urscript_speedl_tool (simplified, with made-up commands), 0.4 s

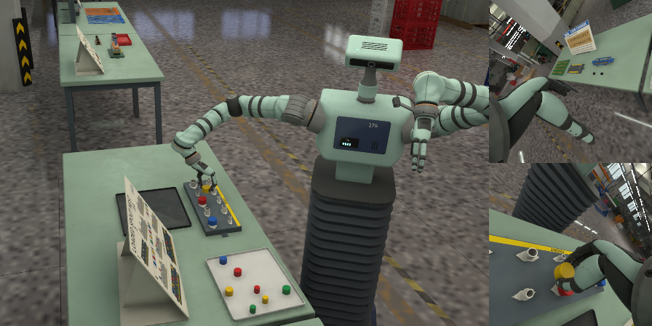R -107 976 1740, 0 100 -1, 93 -1 -37, 27, tips 13 18 104, 18 58 105, 4 58 105. L 480 571 1211, 0 100 0, 20 0 98, 81, tips 13 10 103, 18 -89 104, 3 -90 105. Base. Camera 1056, 2 44 90, 100 -4 0

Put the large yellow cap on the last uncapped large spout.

right: speedl(in_tool([0.155, -0.191, 0.006, 0.01, -0.01, -1.17]), a=5)
right: rq_move(216)
right: set_thumb([0.000, 0.000, 0.000])
right: set_index([0.000, 0.000, 0.000])
right: set_middle([0.000, 0.000, 0.000])
left: speedl(in_tool([0.000, 0.000, 0.000, 0.00, 0.00, 0.00]), a=5)
left: rq_move(0)
left: set_thumb([0.000, 0.000, 0.000])
left: set_index([0.000, 0.000, 0.000])
left: set_middle([0.000, 0.000, 0.000])
set_base([0.000, 0.000, 0.000])
